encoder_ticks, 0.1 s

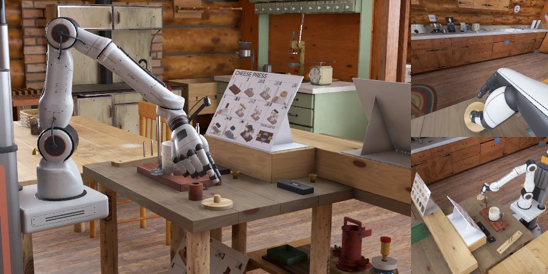R joints 34 -1 132 -82 53 144, 395 -415 96, 41 -37 -83, -67 -74 0, 23, tips 21 35 177, 22 97 179, 9 62 105, -14 57 94, -31 56 85. Torso joints 393. Base. Camera -737 -1873 567, 59 79 -18, 80 -60 0
2437,2034,3546,1120,2652,3686,23,21,35,177,22,97,179,9,62,105,-14,57,94,-31,56,85,393,0,0,2048

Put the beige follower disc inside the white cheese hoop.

2435,2035,3547,1116,2654,3692,23,21,35,177,21,98,179,9,62,106,-14,57,94,-30,55,85,393,0,0,2048
